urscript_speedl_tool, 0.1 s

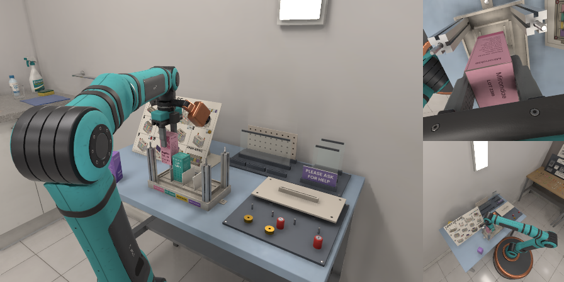R -158 384 962, 0 100 0, 56 0 83, 43. Base. Camera 1377, 0 37 93, 100 1 0

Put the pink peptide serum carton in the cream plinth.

speedl(in_tool([0.004, -0.001, 0.035, 0.00, 0.00, 0.00]), a=5)
rq_move(179)
set_base([0.000, 0.000, 0.00])
